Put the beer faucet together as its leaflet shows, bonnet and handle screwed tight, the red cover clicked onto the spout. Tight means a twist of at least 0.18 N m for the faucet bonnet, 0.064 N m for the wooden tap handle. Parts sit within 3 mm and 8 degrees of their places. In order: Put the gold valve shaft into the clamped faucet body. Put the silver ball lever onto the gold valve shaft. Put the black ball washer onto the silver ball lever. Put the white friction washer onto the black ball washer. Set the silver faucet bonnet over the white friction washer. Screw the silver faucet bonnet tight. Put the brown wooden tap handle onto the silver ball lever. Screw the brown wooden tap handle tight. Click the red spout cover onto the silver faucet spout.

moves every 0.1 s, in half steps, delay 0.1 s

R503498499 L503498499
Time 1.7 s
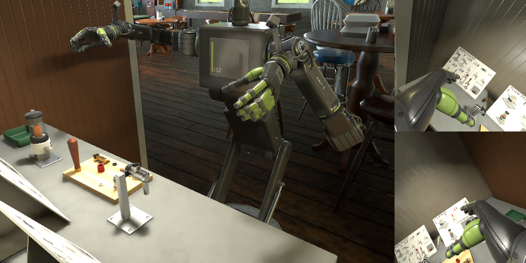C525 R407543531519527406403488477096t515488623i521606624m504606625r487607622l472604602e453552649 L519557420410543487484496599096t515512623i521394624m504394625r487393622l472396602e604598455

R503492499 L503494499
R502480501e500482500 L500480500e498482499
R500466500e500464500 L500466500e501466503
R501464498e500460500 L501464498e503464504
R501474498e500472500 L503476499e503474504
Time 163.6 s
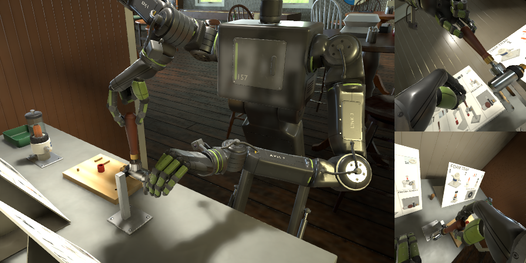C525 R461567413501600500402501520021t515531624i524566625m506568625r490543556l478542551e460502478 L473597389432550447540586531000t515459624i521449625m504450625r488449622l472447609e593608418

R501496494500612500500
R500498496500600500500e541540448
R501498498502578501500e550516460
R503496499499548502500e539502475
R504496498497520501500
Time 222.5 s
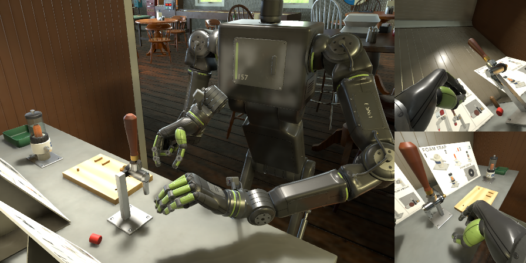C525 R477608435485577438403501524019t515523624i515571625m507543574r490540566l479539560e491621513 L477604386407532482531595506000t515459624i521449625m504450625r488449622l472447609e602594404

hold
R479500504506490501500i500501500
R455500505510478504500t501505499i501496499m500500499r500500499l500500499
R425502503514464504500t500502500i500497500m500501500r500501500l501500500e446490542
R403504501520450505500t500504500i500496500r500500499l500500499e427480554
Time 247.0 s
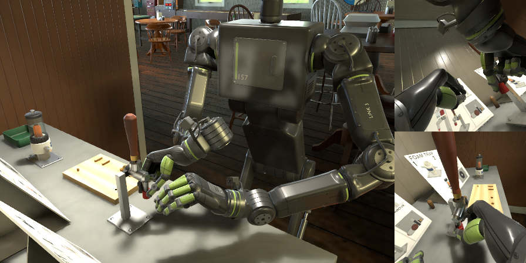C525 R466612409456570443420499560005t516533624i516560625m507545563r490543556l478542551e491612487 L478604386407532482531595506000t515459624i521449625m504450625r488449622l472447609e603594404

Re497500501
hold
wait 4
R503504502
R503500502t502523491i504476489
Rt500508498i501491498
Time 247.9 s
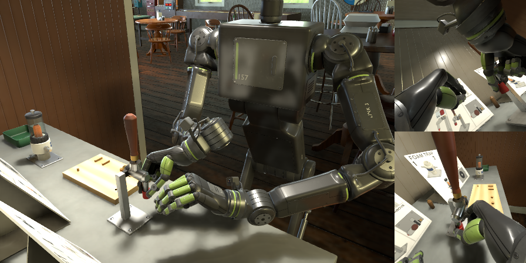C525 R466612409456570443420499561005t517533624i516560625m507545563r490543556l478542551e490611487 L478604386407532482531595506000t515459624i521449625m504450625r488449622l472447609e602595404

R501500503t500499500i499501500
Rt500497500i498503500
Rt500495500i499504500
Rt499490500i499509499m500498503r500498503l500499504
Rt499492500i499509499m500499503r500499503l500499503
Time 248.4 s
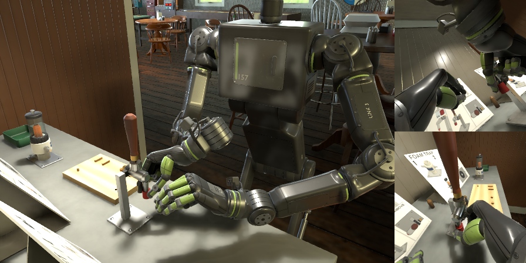C525 R466612409457570444420499560010t517530624i516564626m507545563r490543556l478542551e490611486 L478604386407532482531595506000t515459624i521449625m504450625r488449622l472447609e602595404

R501498503i500505500m500498508r500498506l501498505
R502498504m499499507r500500504l500500503e509502501
R506498509m499500506r500500504l500500503e516506505
R512498515m500501503r500500502e515510509
R517498522500496500500t500500501r500500502l501500502e512512519
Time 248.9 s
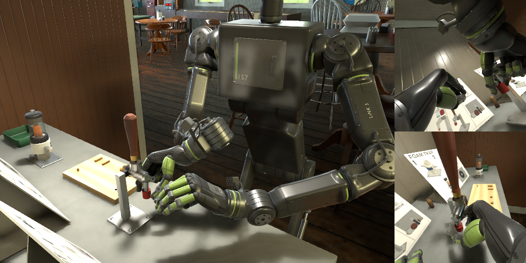C525 R467612409457570444420499560021t515522624i515572625m506543572r490541563l478540557e491612487 L478604386407532482531595506000t515459624i521449625m504450625r488449622l472447609e602594404

R517498529500490500500m500500501e506516529
R516496536500488500500r500500501
R514494542500484500500r500499501l500499501
R513488555500478500500
R510484567500472500500r500499501e487522574
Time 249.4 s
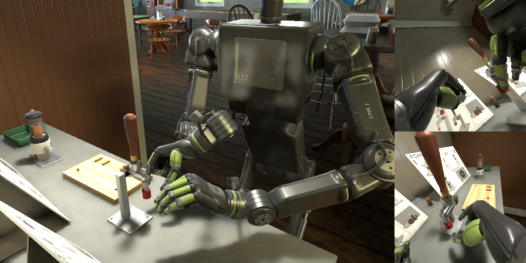C525 R472612417462570440415499552021t515522625i515572625m506543574r490541565l479540559e492616495 L478604386407532482531595506000t515459624i521449625m504450625r488449622l472447609e602595404

R509484574500470500500e495522584
R508484571500472500500
R509486555500478500500
R506490536500486500500
R503496518500492500500
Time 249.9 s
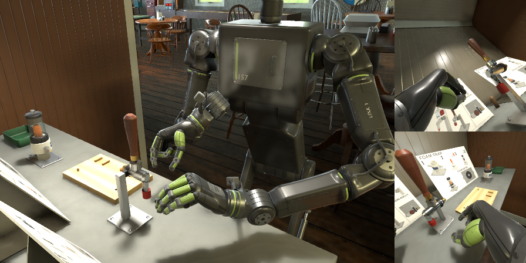C525 R475608433478571433405499531021t515522625i515572625m506543574r490540566l478539559e488621516 L478604386407532482531595506000t515459624i521449625m504450625r488449622l472447609e602594404

hold
hold
hold
hold
hold
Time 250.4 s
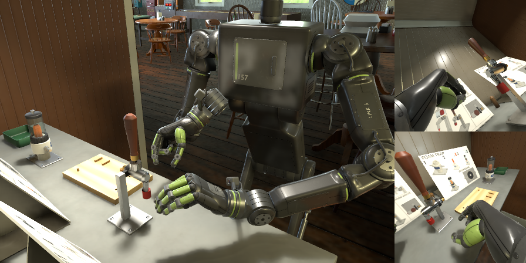C525 R476608436481571432403499526021t515522625i515572625m506543574r490540566l478539559e487621519 L477604386407532482531595506000t515459624i521449625m504450625r488449622l472447609e602595404

hold
hold
hold
hold
hold
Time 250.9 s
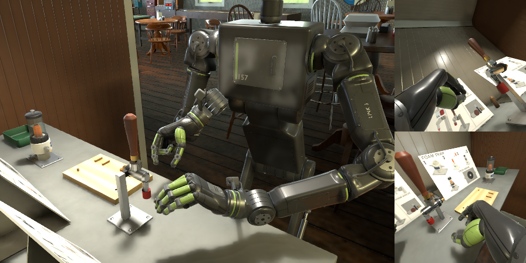C525 R476608436481571432403499526021t515522625i515572625m506543574r490540566l478539559e488621519 L477604386407532482531595506000t515459624i521449625m504450625r488449622l472447609e602595404

done
